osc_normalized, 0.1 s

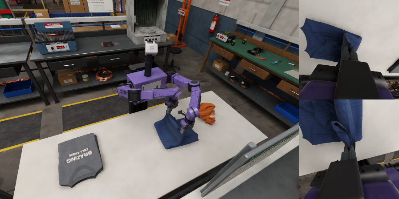R 368 42 1024, -1 -12 -99, -13 -98 12, 5. L 586 16 1024, -1 -13 -99, -4 -99 13, 8. Base. Camera 974 -574 1909, -62 41 -67, 50 86 7

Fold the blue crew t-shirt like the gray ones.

[-0.002, -0.011, 0.080, 0.000, 0.000, 0.000, 1.00, -0.008, -0.025, 0.077, 0.000, 0.000, 0.000, 0.85, 0.000, 0.000, 0.000]
